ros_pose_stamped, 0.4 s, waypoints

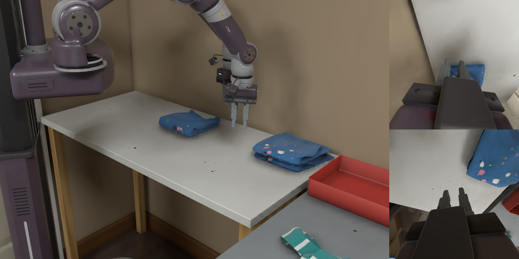R 524 -112 130, -1 0 -100, 90 -43 -1, 24. L 559 90 133, -1 0 -100, -94 -34 1, 22. Base. Camera 92 -1283 624, 22 90 -38, 97 -24 0
right_pose: {position: {x: 0.5240, y: -0.1122, z: 0.1303}, orientation: {x: -0.844, y: -0.536, z: 0.006, w: 0.004}}
right_gripper: {position: 0.0240}
left_pose: {position: {x: 0.5592, y: 0.0904, z: 0.1326}, orientation: {x: 0.817, y: -0.577, z: -0.004, w: 0.001}}
left_gripper: {position: 0.0218}
base: {forward: 0.0000, left: 0.0000, turn_left: 0.000}

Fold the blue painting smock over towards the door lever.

right_pose: {position: {x: 0.4968, y: -0.0662, z: 0.1234}, orientation: {x: -0.883, y: -0.467, z: -0.039, w: 0.033}}
right_gripper: {position: 0.0459}
left_pose: {position: {x: 0.5461, y: 0.1202, z: 0.1262}, orientation: {x: 0.928, y: -0.371, z: -0.004, w: 0.000}}
left_gripper: {position: 0.0458}
base: {forward: 0.0001, left: 0.0001, turn_left: 0.000}
